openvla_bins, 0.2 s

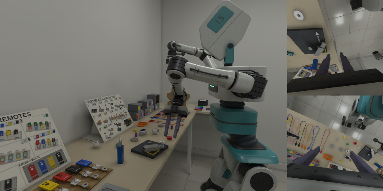R 220 -126 1321, 0 99 12, -16 12 -98, 128. L 142 209 899, -29 85 -44, 87 5 -49, 41. Base. Camera 429, 0 -99 -12

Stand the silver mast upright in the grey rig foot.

128 128 128 128 128 128 255 114 130 137 115 173 144 82 128 128 128
